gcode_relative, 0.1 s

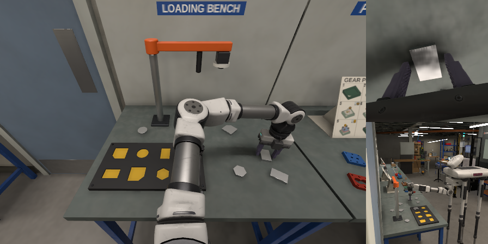R 678 -368 878, 1 2 -100, -22 -98 -2, 58. Base. Head 0 39. Camera 256 0 1400, 78 0 -63, 0 -100 0

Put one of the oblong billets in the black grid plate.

G91 G1 X0.0 Y0.0 Z0.0 A0.0 B0.0 C0.0 S29.5
